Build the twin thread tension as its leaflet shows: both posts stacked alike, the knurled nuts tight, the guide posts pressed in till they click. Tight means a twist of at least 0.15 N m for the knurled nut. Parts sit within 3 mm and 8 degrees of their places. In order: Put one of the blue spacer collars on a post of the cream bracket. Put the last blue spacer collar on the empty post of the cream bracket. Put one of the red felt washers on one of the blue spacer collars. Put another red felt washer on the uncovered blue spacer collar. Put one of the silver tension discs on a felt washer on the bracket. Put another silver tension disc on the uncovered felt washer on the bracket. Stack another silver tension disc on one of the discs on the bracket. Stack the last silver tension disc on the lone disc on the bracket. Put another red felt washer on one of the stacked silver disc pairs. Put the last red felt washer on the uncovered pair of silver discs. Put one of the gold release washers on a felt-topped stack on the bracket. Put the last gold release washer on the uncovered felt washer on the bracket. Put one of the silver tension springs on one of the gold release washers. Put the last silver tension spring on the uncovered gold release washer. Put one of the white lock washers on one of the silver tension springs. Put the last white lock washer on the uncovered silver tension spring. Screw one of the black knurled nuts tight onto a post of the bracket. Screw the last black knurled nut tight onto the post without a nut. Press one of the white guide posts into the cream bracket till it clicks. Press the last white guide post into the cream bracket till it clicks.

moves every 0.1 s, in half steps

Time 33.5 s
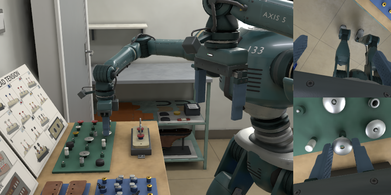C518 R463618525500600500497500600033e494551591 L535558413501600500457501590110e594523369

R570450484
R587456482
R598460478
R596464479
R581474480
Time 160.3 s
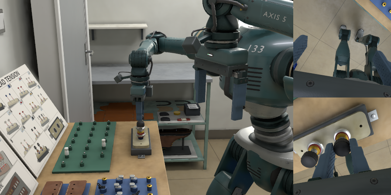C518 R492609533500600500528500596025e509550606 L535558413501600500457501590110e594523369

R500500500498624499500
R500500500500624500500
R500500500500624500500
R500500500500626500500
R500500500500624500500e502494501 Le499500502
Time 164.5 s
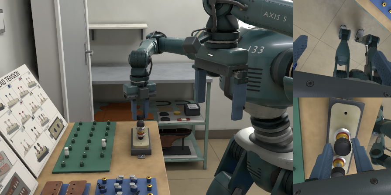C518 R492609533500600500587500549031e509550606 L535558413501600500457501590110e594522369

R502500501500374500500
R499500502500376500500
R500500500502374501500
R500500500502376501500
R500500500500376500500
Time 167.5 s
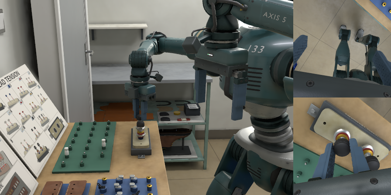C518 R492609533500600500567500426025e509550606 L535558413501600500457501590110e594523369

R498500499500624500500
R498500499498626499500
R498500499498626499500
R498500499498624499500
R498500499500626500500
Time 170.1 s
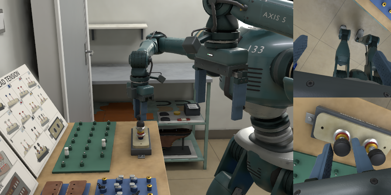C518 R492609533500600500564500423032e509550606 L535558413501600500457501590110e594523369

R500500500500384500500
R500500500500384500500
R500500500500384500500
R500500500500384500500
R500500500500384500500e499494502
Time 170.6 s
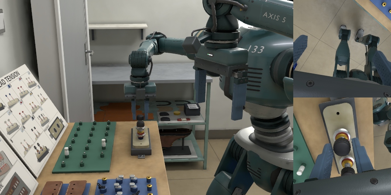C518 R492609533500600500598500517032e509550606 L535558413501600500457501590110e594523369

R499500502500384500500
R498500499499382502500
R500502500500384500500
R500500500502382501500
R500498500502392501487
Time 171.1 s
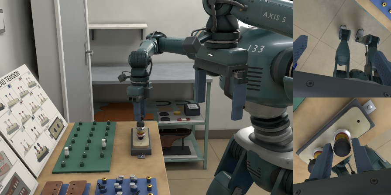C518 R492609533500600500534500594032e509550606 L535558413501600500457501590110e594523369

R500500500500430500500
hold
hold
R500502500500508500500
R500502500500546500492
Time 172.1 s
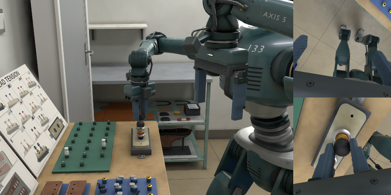C518 R492609533500600500581500558025e509550606 L535558413501600500457501590110e594523369

R500502500500616500500
R500502500500614500500
R500502500500612500500
R500502500498612499500
R500502500498612499500
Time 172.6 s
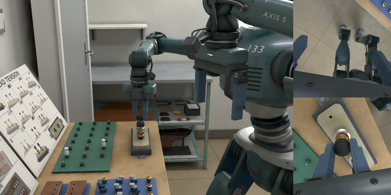C518 R492609533500600500592500461025e509550606 L535558413501600500457501590110e594523369

R498502499500616500500
R498502499500614500500e498494499 Le500502500
R498502499500614500500
R498502499498612499500
R498502499498614499500
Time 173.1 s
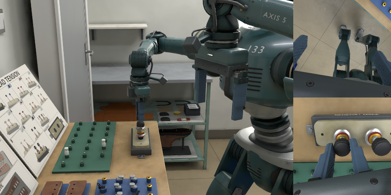C518 R492609533500600500514500401025e509550606 L535558413501600500457501590110e594523369

R498502499498614499500
R498500499500614500500
R498500499500614500500
R498500499500608500500
R500502500500570500500
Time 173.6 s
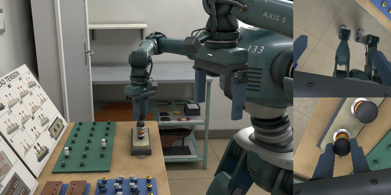C518 R492609533500600500425500434026e509550606 L535558413501600500457501590110e594523369

hold
hold
hold
R500500500498502499514
R500500500498502499509
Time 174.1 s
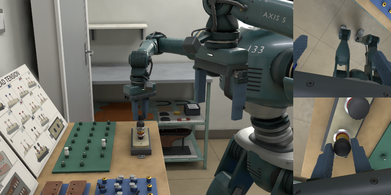C518 R492609533500600500417500444033e509550606 L535558413501600500457501590110e594523369

R500500500500502500500
hold
hold
hold
R498480499
R495456497
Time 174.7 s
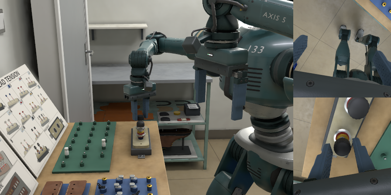C518 R492608533500600500417500444034e509550606 L535558413501600500457501590110e594523369

R478440486
R457444470500500500490e463486468 Le500500500
R434482450
R417526439
R408556434
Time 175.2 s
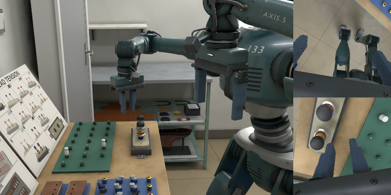C518 R479600524500600500417500444024e498549596 L535558413501600500457501590110e594523369

R410562435
R423560445
R440552456
R463540475e484508471
R482530488
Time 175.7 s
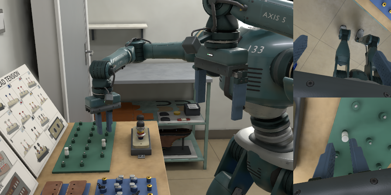C518 R461614512501600500417501444024e488554581 L535558413501600500457501590110e594523369

R493514496
hold
hold
hold
R500520500
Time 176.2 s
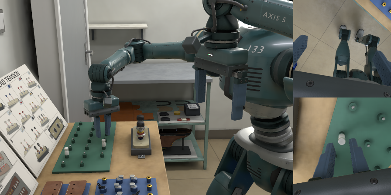C518 R460616511500600500417500444024e488554580 L535558413501600500457501590110e594523369

R502540501
R502542501
R500528500
R500514500
hold
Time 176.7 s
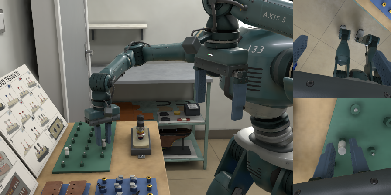C518 R461624511500600500417500444024e488557580 L535558413501600500457501590110e594523369

hold
R500500500500500500482
hold
hold
hold
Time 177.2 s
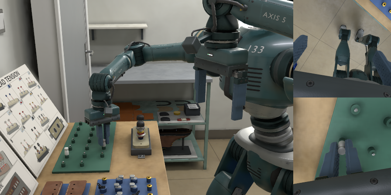C518 R461624511500600500417500444011e488557580 L535558413501600500457501590110e594523369

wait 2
R500490500
R500478500
R507466499
R519462499500492500500
R537468495500454500500
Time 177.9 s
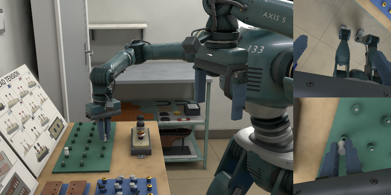C518 R462618511500600500418500443011e488555581 L535558413501600500457501590110e594523369

R555478496500412500500
R564488496500390500500
R565492494500386500500e503492506
R565494494500386500500e502492501
R565494494500386500500e501492503
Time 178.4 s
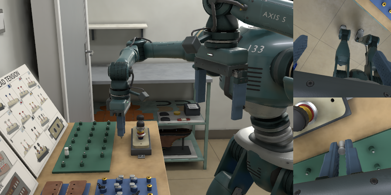C518 R478614509500600500496500400011e489553583 L535558413501600500457501590110e594523369

R566496495500384500500
R564498496502384501500
R553502495502386501500
R539510496501398498500
R522512498501436498500
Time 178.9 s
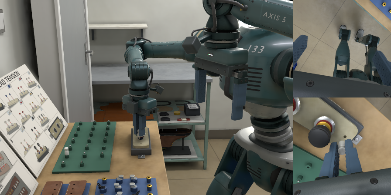C518 R492614508500600500583500444011e489554582 L535558413501600500457501590110e594523369

R506510501500476500500
hold
hold
hold
R497508496
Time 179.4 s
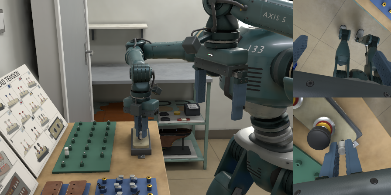C518 R493616508500600500588500453011e489554582 L535558413501600500457501590110e594523369

R497514494
R498514495
R499508497
R498508499
R500512500
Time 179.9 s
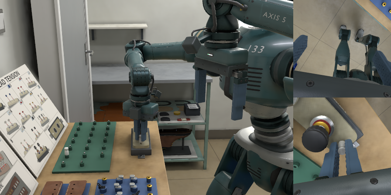C518 R493619507500600500588500453011e488555581 L535558413501600500457501590110e594523369

R500516500
R500518500e499500502
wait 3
R498504499
R498500499
R498498499
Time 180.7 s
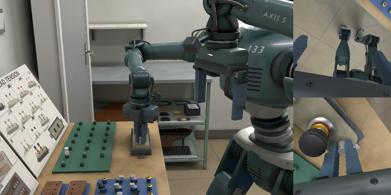C518 R493620507500600500588500453011e488555581 L535558413501600500457501590110e594523369

hold
hold
R498498499500500500515
R498498499500500500509
hold
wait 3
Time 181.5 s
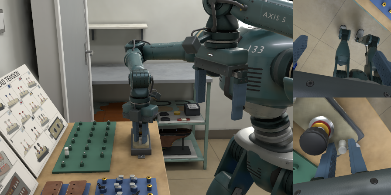C518 R493620507500600500588500453020e488555581 L535558413501600500457501590110e594523369

R502478501
R496452498500500500504
R469436494
R436436488
R401462480
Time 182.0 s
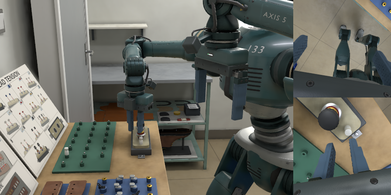C518 R486609506500600500588500453024e488551581 L535558413501600500457501590110e594523369

R377494474
R367514473e480498457
R364520474
R365518472499500502500
R368520474
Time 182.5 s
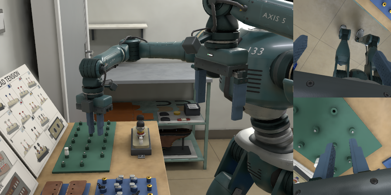C518 R453610499501600500588499453024e482551568 L535558413501600500457501590110e593524369

R383522477
R408524482
R440524488
R471524495
hold
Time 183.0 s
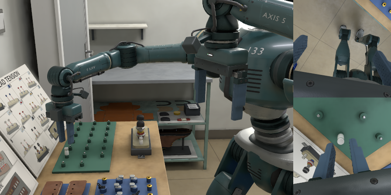C518 R432615496501600500588499453024e479554554 L535558413501600500457501590110e593524369

R497506501
hold
hold
R498520499
R498540499
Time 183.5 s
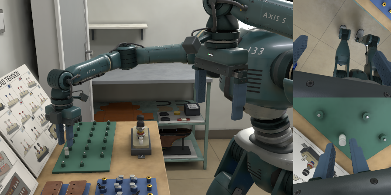C518 R432619496500600500588500453024e479555553 L535558413501600500457501590110e593524369

R500542500
R500528500
R500514500
hold
hold
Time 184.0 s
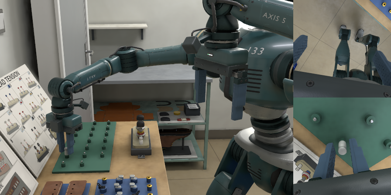C518 R432624496500600500588500453024e480558552 L535558413501600500457501590110e593524369

R500500500500500500482
hold
hold
hold
hold
hold
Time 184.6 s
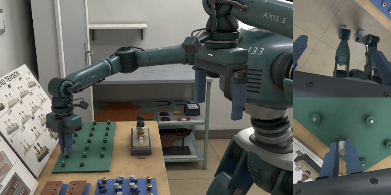C518 R432624496500600500588500453012e480558552 L535558413501600500457501590110e593524369

R500478500
R504454502
R519430515
R539422533
R568436560
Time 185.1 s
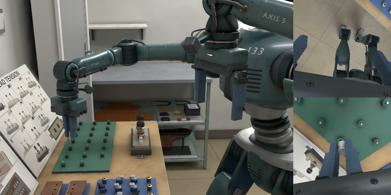C518 R437609500499600500588501453011e480552559 L535558413501600500457500590110e593524369

R592458578
R604472589e544482620
R609478589
R611482590
R610482592
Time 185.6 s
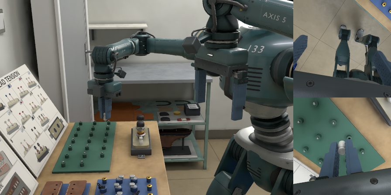C518 R465603522499600500588501453011e492548589 L535558413501600500457500590110e594523369

R608480591
R608486591
R600512584
R588542573
R558564548
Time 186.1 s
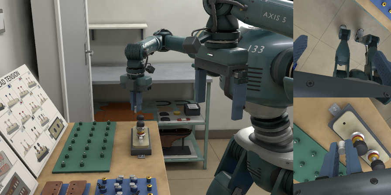C518 R490606543500600500588500453011e516548611 L535558413501600500457500590110e594523369

R531572523
R508554507
R502530501
R500512500
hold
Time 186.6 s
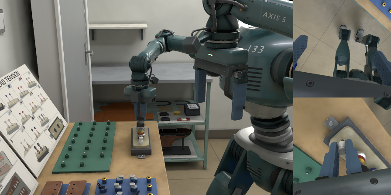C518 R492616544500600500588500453011e520549613 L535558413501600500457501590110e594523369

hold
hold
R499506497
R497514494
R498514495
R498508499
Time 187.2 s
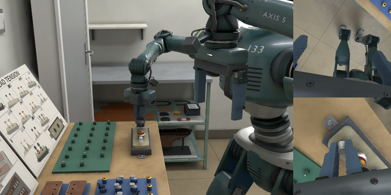C518 R492618543500600500588500453011e518549612 L535558413501600500457501590110e594523369

R500508500
R500512500
R500516500
R500516500
R500510500
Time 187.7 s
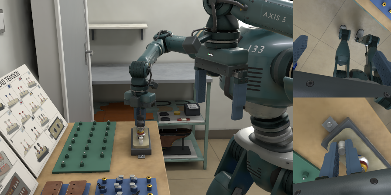C518 R492620544500600500588500453011e518549612 L535558413501600500457500590110e594523369

hold
hold
R500504500
R500500500
R498498499
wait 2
R498498499500500500514
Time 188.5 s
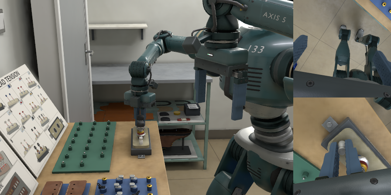C518 R492620544500600500588500453011e518549612 L535558413501600500457501590110e594523369

R500498500500500500509
hold
hold
R500500500
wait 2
R500484500
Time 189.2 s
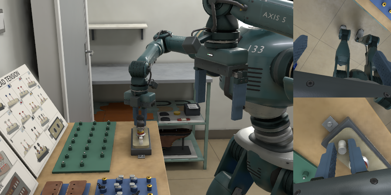C518 R492620544500600500588500453020e518549612 L535558413501600500457501590110e594523369

R500466500
R500442500
R500424500500500500529
R500410500
R500404500
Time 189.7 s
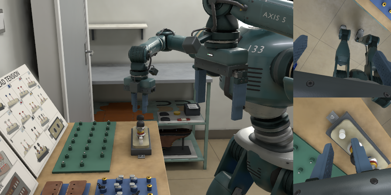C518 R492604543500600500588500453035e520548613 L535558413501600500457501590110e594523369

R500406500
R500412500
R500428500
R500450500
R500474500
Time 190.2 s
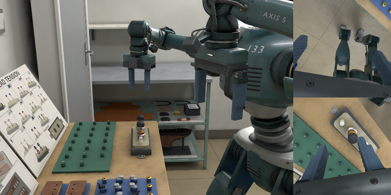C518 R492583543500600500588500453049e517546612 L535558413501600500457501590110e594523369

hold
hold
hold
hold
hold
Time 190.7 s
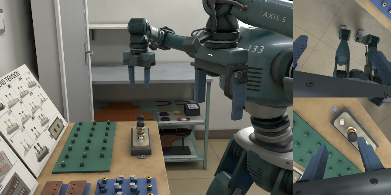C518 R492582543500600500588500453049e517546611 L535558413501600500457501590110e594523369

hold
hold
hold
hold
hold
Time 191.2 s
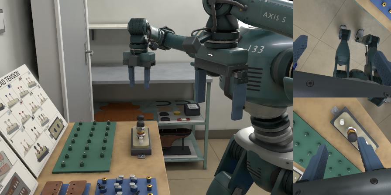C518 R492582543500600500588500453049e517546611 L535558413501600500457501590110e594523369

done
